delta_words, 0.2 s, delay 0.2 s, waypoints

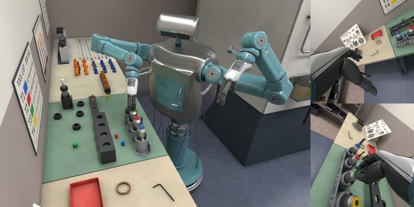R -87 600 948, 0 100 -1, -11 -1 -99, 7, tips 16 36 124, 24 59 125, 6 58 124. L 297 423 767, 0 100 0, 65 0 76, 96, tips 15 12 123, 21 -106 124, 4 -106 125. Base. Camera 1604, 2 52 85, 100 -4 0

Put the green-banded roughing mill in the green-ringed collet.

R right 0 close 1t500499501 L right 0 B500500500
